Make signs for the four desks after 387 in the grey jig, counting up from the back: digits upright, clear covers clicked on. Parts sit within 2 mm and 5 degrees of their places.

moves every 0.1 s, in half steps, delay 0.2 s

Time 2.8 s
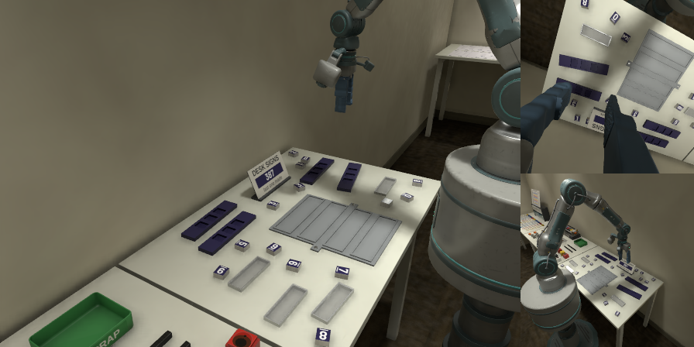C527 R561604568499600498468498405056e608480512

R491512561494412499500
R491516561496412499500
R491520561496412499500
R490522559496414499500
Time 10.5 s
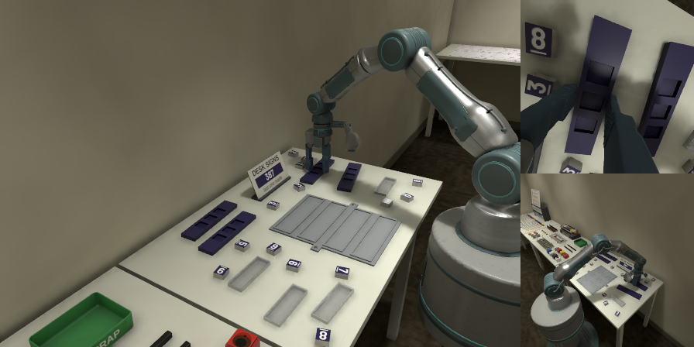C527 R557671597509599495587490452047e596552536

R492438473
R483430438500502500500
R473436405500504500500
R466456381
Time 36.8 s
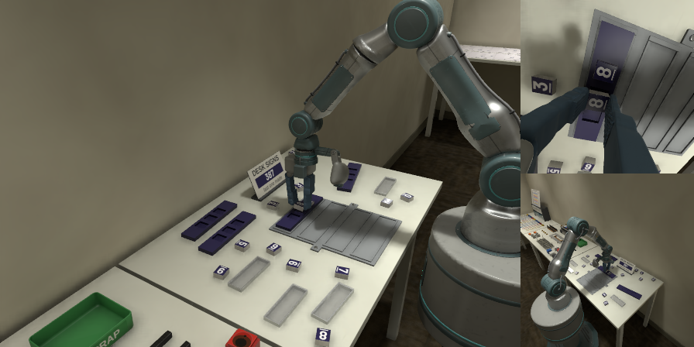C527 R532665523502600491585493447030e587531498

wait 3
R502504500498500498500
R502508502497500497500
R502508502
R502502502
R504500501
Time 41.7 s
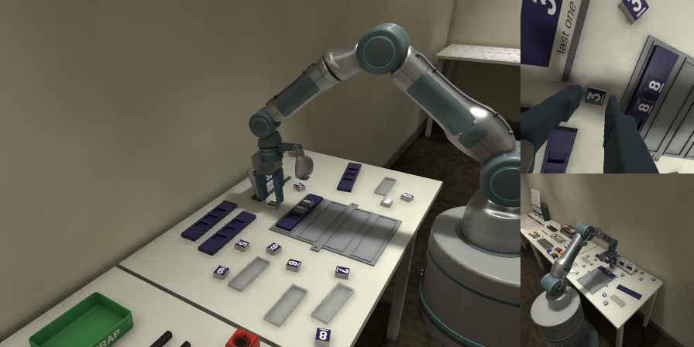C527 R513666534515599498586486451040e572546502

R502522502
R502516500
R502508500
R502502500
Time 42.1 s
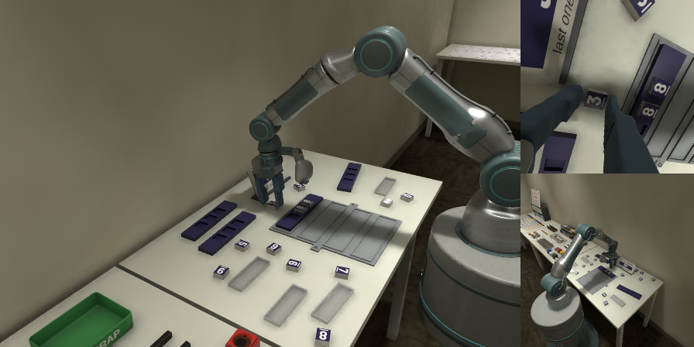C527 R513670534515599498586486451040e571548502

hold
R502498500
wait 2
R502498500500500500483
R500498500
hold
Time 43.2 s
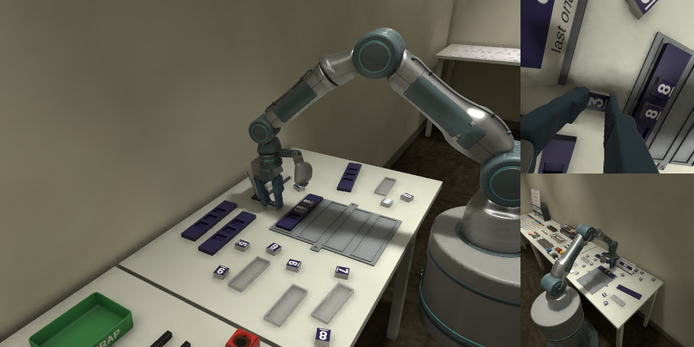C527 R512671534515599498586486451030e570549503

R502498500500500500490
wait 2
R502486500
R503470497
R510446488500500502500
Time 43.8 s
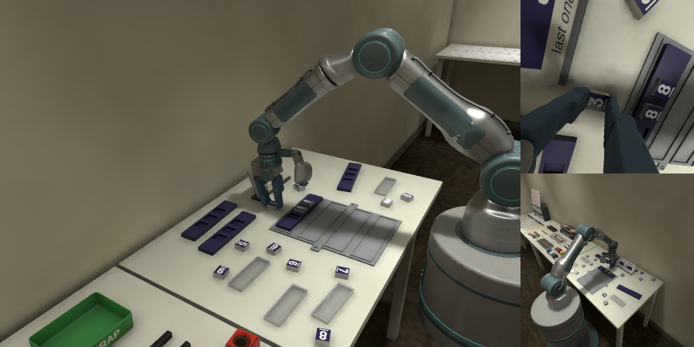C527 R512670534515599498586485451030e571549503

R519432473499502504500
R538438449498504509500
R556460427498506509500
R560494419498506509500
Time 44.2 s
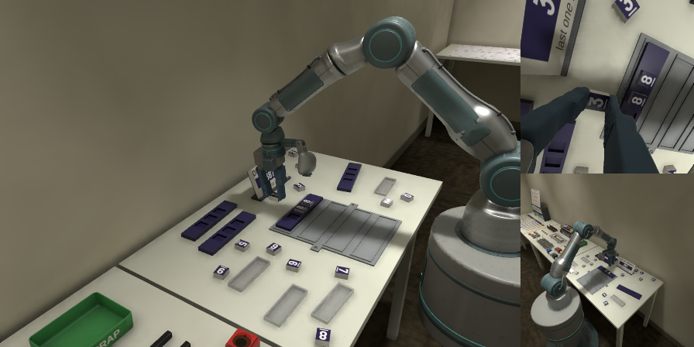C527 R516659529512599497586488450030e578538498

R552520429496504509500
R533534456
R518532480498502502500
R505524493
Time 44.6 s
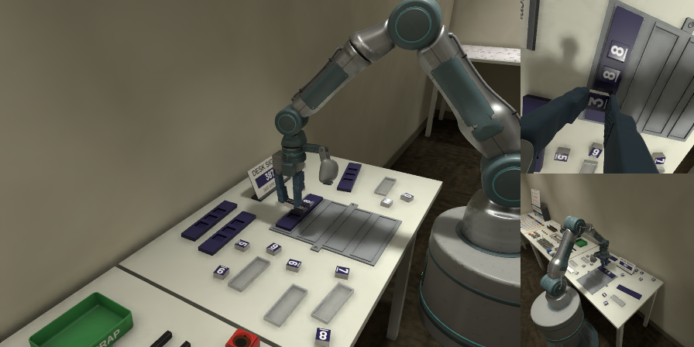C527 R526661515505600495585493448030e585530492

R503512497
R502502500
hold
R502498500
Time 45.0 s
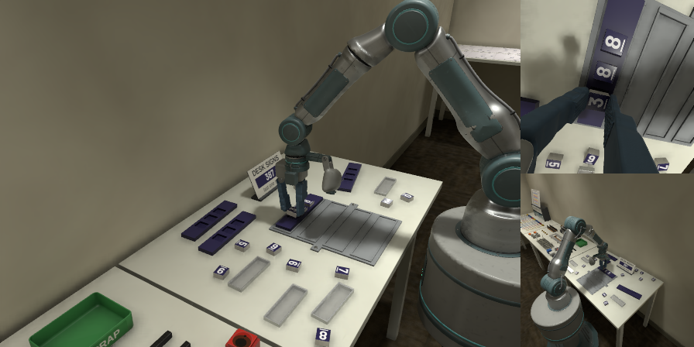C527 R527665514505600495585493447030e584532492

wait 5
R502502502498502500500
R500508502496502501500
R500508502
R502504500
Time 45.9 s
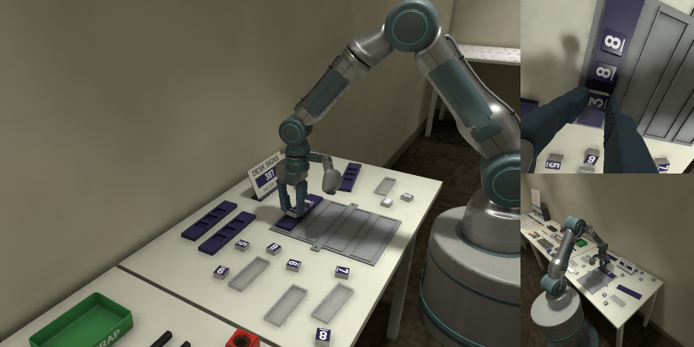C527 R526666514505600494584492447030e583532493

R506500499
R508500500
R507498503500500498500
R504498501501500496500
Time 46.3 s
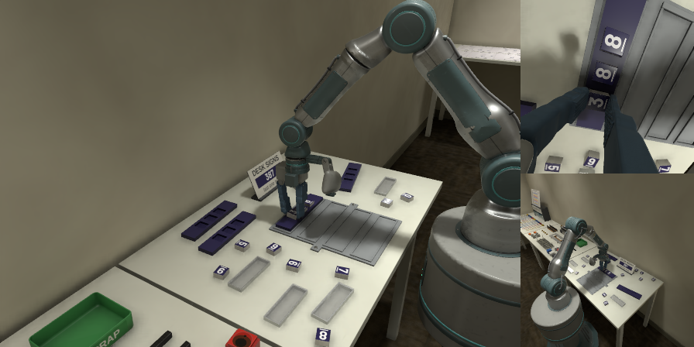C527 R527667514505600494584492447030e583533493

R504500501502500491500
R502502502504500489500
R500504500502500489500
R500504500502502491500
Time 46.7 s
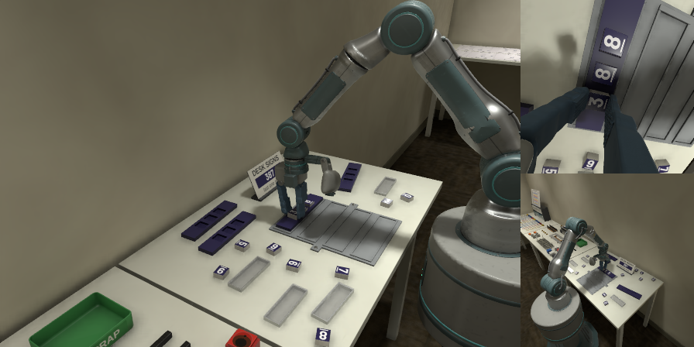C527 R527667514510599495584489447030e581534493

R500502500501500494500
hold
hold
R502498500500500500518
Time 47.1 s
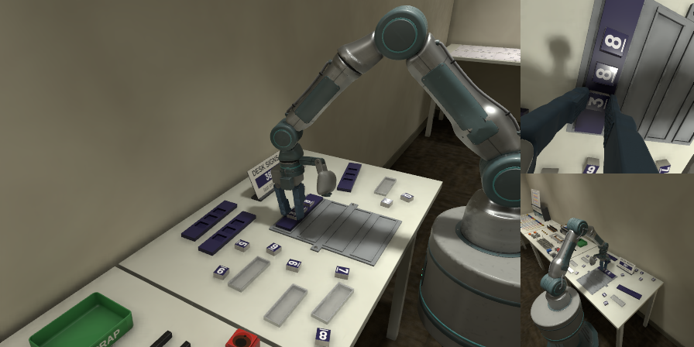C527 R527668514515599495583485447030e579536493

hold
hold
hold
hold
hold
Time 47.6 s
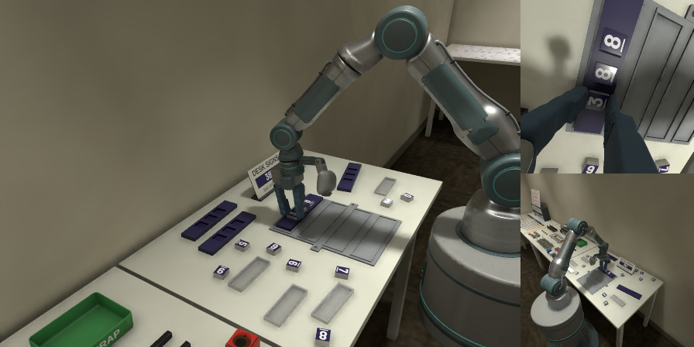C527 R527668514515599496583485447048e579536493

hold
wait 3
R504486499
R503474497
R497456486
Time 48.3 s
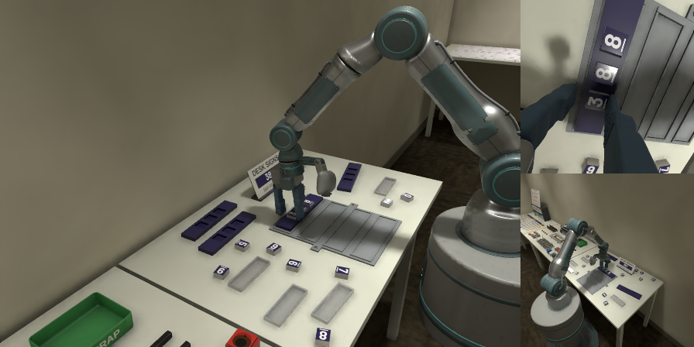C527 R527668514515599495583485447048e579536493

R487448468
R470446435500502502500
R456456403499502504500
R446472381
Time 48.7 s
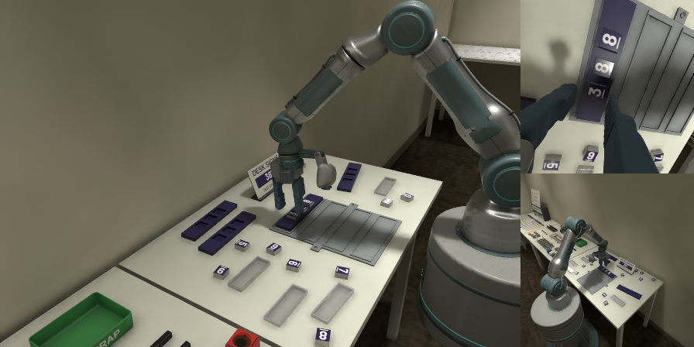C527 R525659510515599496583485447048e582532488

R444486375498500502500
R442496373499502504500
R442500373
R444510375497502505500
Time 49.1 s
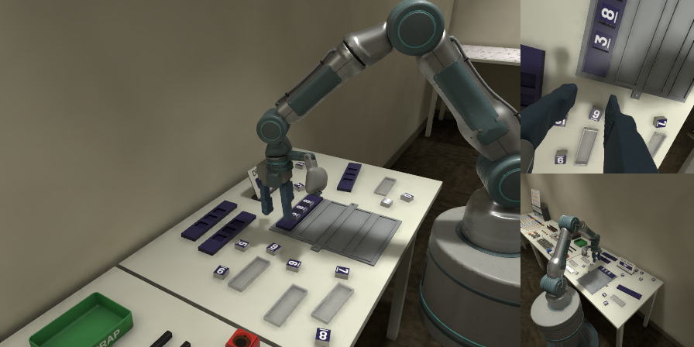C527 R513655486513599496583487446048e579532476

R446524381
R456536403497500505500
R468542429
R481538459
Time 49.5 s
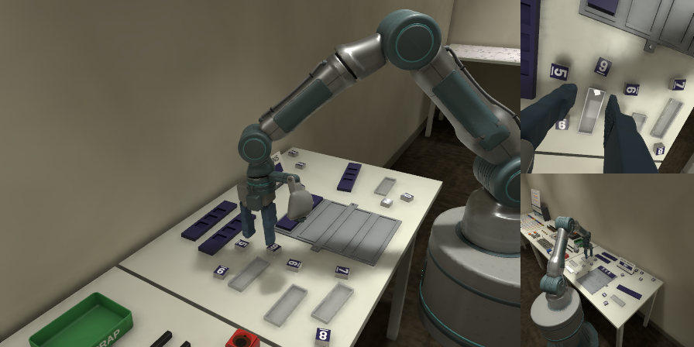C527 R501658460511599495583488445048e571539464

R491532479
R499522494
R502510500
R502502502
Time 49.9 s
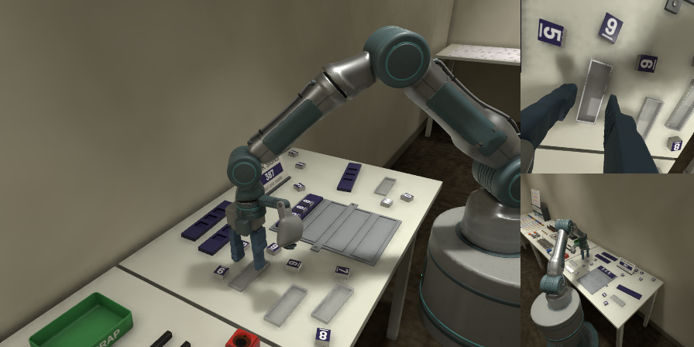C527 R497666452510599494583489445048e567544461

hold
hold
R502498500
hold
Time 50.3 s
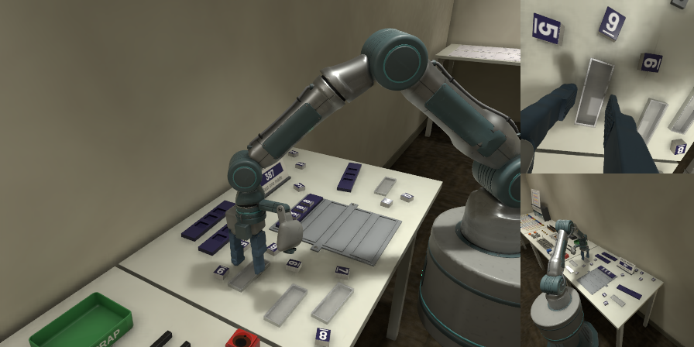C527 R497667452509599494583489445048e567544462

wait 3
R502508500500502502500
R500518500
R502522500
R502516500
R502508500
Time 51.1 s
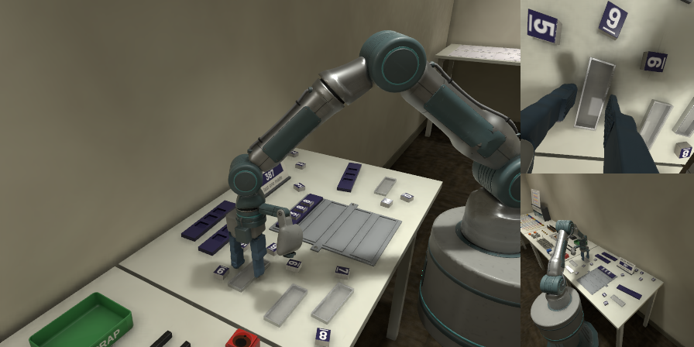C527 R497670452509599494582490444048e565546461

R502502502500500500500
hold
hold
R502498500
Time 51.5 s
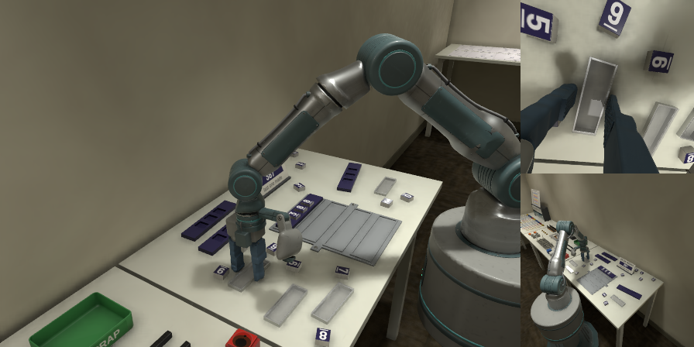C527 R497672452509599494582490444048e565546461

hold
R502498500500500500483
hold
R500496502
R498496502
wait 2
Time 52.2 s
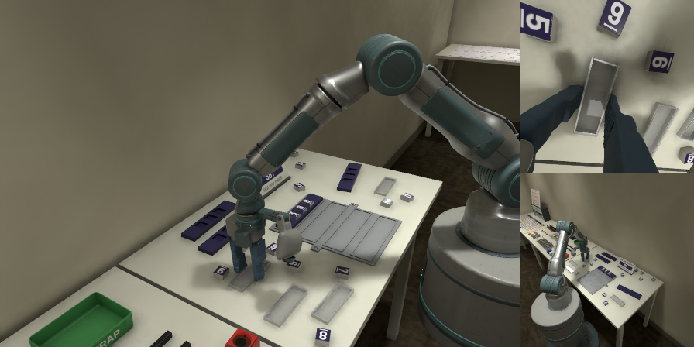C527 R497672452509599494582489444039e564547461

hold
R502486502
R502472502
R506452509
R513438522
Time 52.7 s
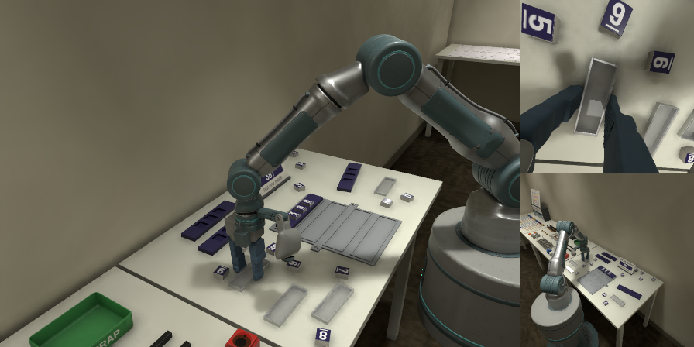C527 R497671453509599494582489444039e565546462

R530430553500500502500
R547436584
R560454608500498502500
R564476617500498502500
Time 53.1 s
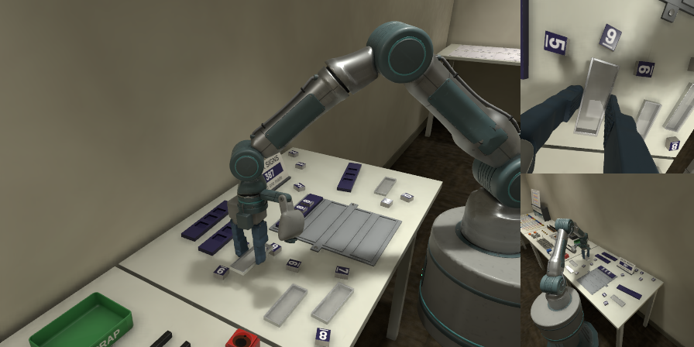C527 R500659460508600494583490444039e574536467

R567490621502498502500
R567494622502498502500
R567498622503498503500
R567502622
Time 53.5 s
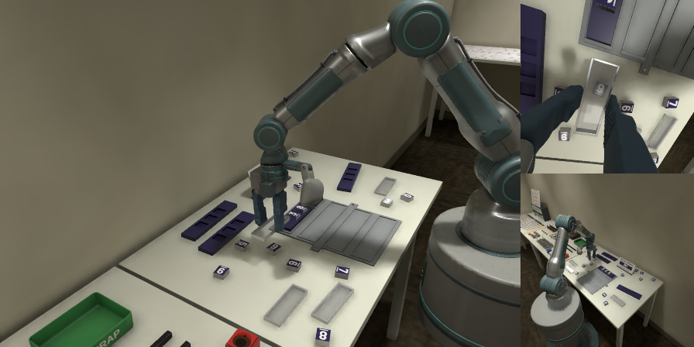C527 R513654484506600494583492446039e584529478

R565510621503500503500
R562516616
R554524597502498502500
R540528573502498502500
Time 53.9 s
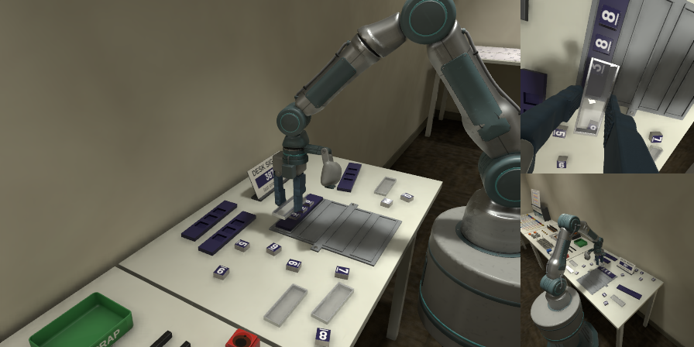C527 R527656509503600495584494446039e590526489

R524530544
R513528522
R506520507
R502510502
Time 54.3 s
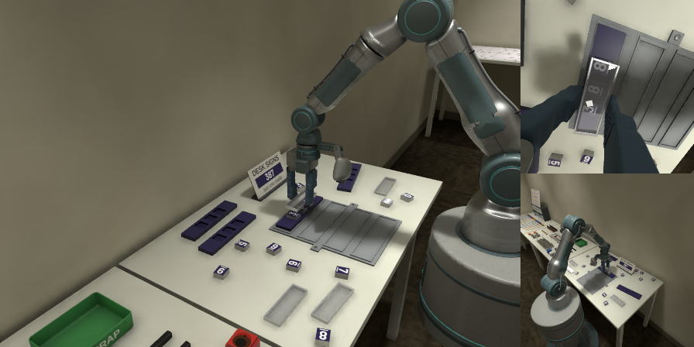C527 R534662522503600495585495447039e590528495

hold
R502500500
hold
hold
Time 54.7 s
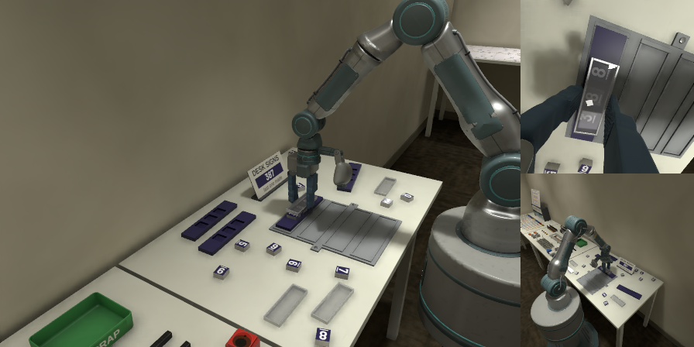C527 R534664523503600496585495447039e589529496

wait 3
R500504500
R500510502
R500510502
R500504500
R498500498
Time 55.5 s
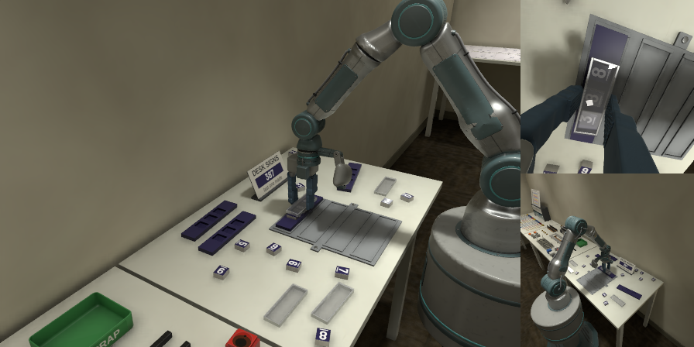C527 R534666523503600496585495447039e588530497

R495500497498500500500
R495500497498500498500
hold
R502500500501500496500
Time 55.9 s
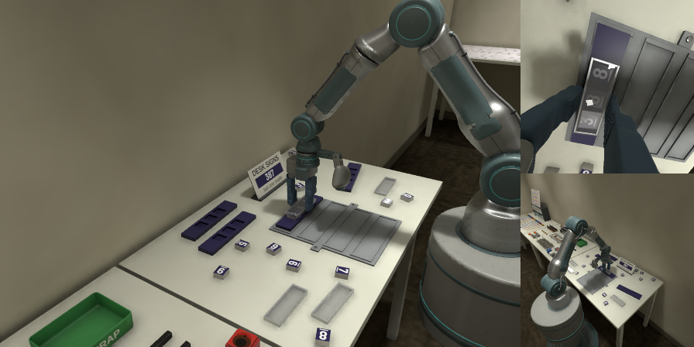C527 R533667523503600495584495447039e587531497

R502502500501500494500
R502504502498500492500
R504502501496500493500
R504502501
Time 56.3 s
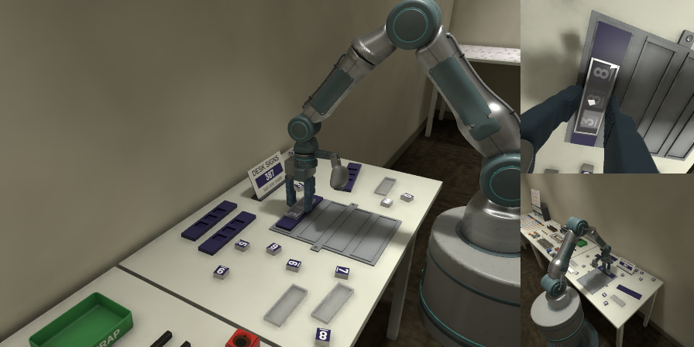C527 R533667523507600495584492447039e585532497

R502502500
R502502500500500500490
hold
hold
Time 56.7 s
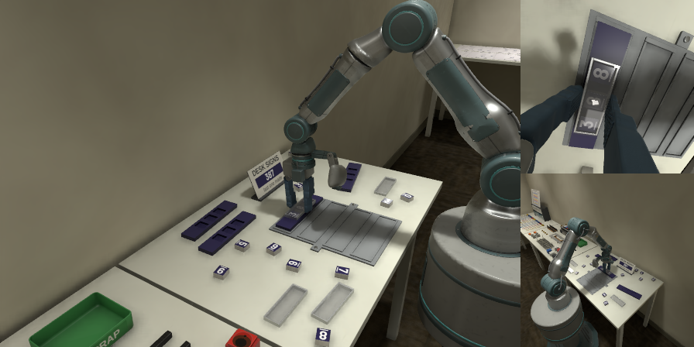C527 R533668523509599494584489447039e584533498

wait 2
R502506500
R502510500
R502516500
R502522500
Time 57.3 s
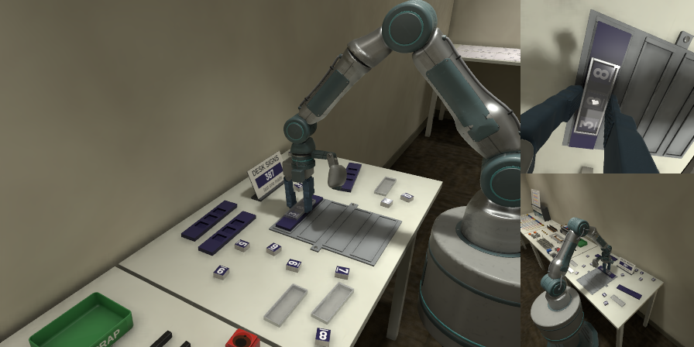C527 R533668523510599494584489447039e584533498

R502526500
R502528500
hold
hold
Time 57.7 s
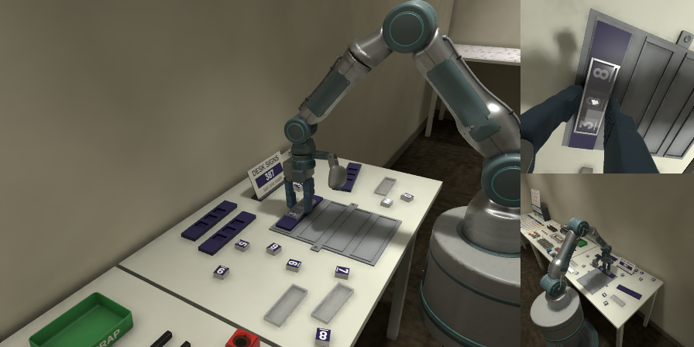C527 R533668523509599494584489447039e584534498

R502518500
R502508500
R502502500
R502496500
R502494500
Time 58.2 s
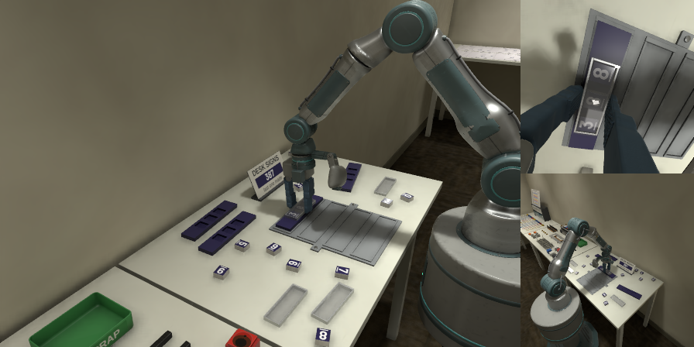C527 R533668523510599494584489447039e584533498

R502492500
hold
hold
hold
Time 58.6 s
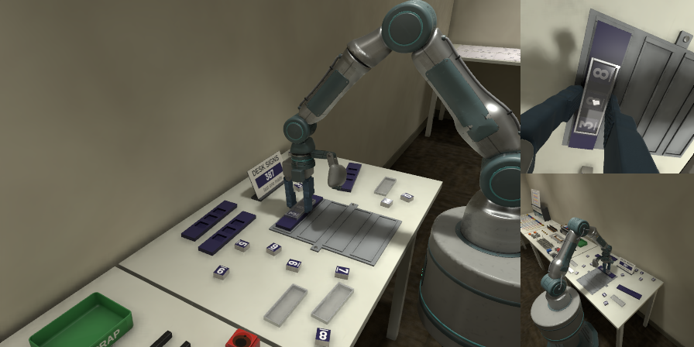C527 R533667523510599494584488447039e584533498

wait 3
R502498500500500502507
R502500500
hold
R502500500
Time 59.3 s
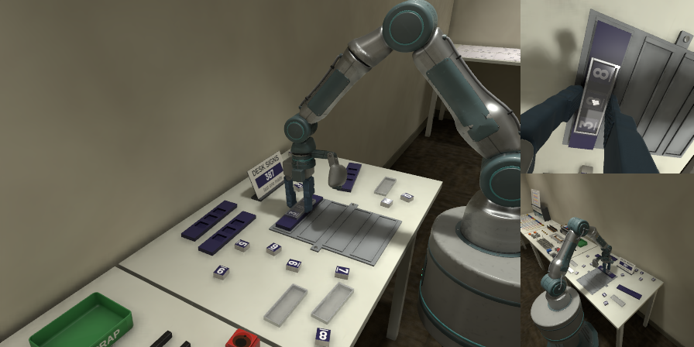C527 R533668523509599494584489447039e585533498

hold
R502498500500500500500
hold
hold
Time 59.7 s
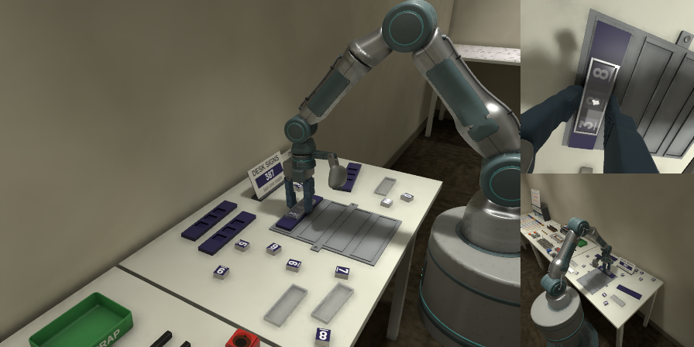C527 R533668523509599494584489447040e584533498

hold
hold
R502498500500500500516
hold
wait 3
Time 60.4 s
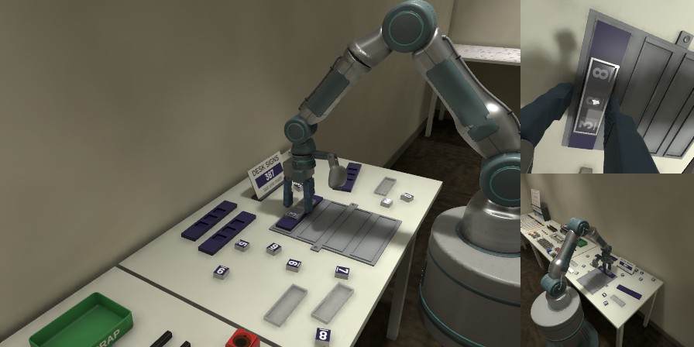C527 R534668523509599494584489447056e584533497

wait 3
R502488500
R500474498
R487458497
R466448493
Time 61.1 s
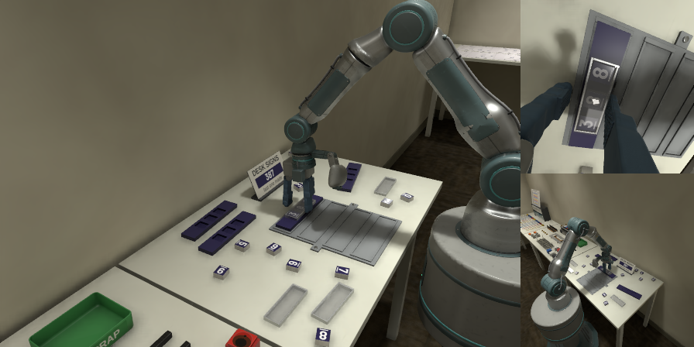C527 R533666523509599494584489447056e585532497

R430450489500498500500
R396460484
R375476482500498500500
R367486480500496500500
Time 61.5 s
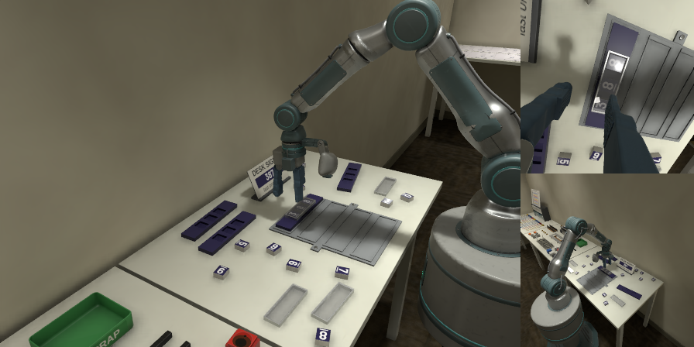C527 R520656521509599494584489447056e582533494

R365494480500496502500
R365502480
R369512481498498502500
R377522482498496502500
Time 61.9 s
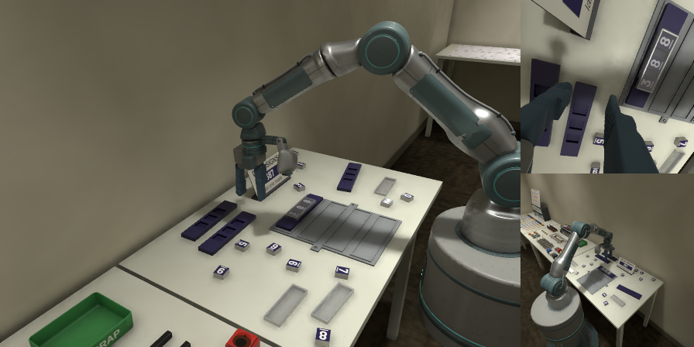C527 R492655517510599495585489449056e567549493

R401534485
R428540487501498504500
R458538495
R479530498
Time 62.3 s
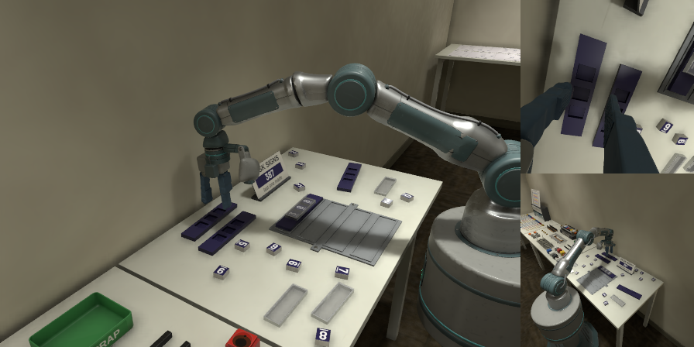C527 R470661514510599495586488451056e553572492

R494520499
R500510500
hold
hold
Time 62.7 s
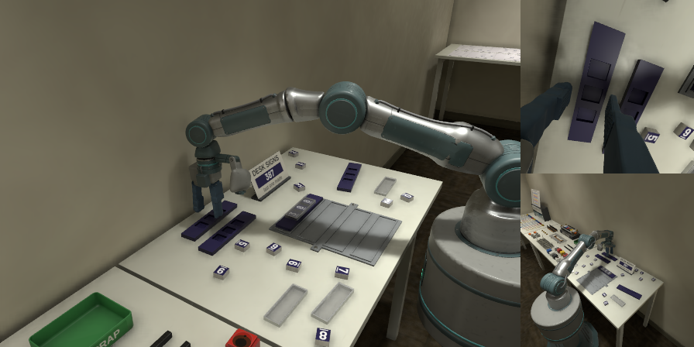C527 R467666513509599495586489451056e550578492

R502498500
hold
hold
hold
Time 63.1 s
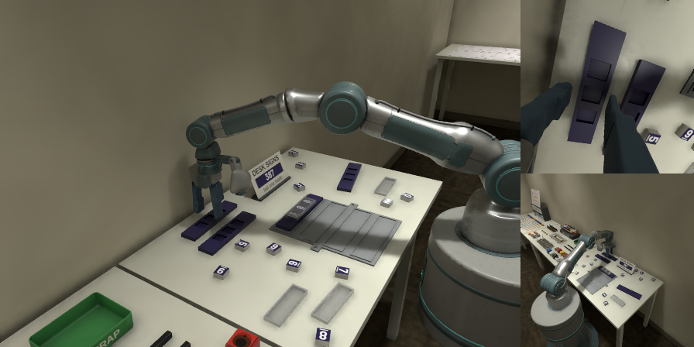C527 R467667513509599495586490451056e550578492

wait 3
R504496501
hold
hold
R504496499
hold
hold
R506508501
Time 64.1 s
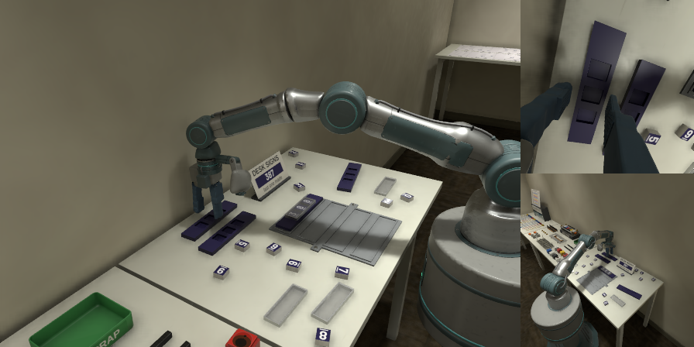C527 R467667513509599495586490451056e550578492

R508518500
R506522501
R504516501
R502510502
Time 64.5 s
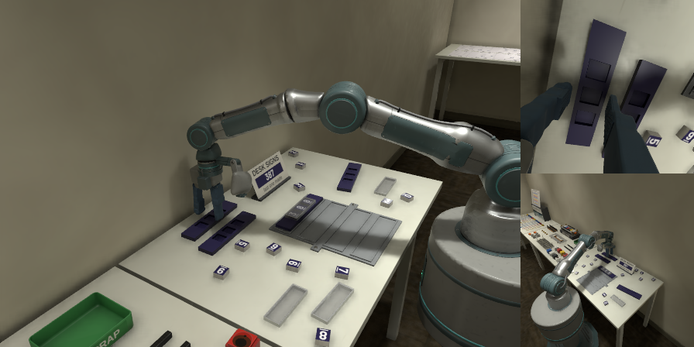C527 R468669513509599495586489451056e550579493

hold
hold
hold
R502498500500500500483
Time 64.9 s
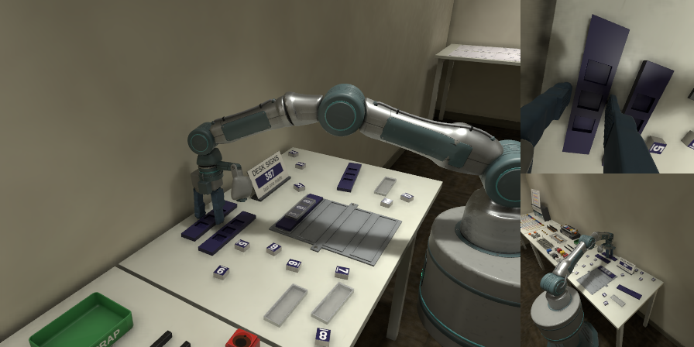C527 R468672514509599495586490451056e550580493

hold
R500498502
hold
hold
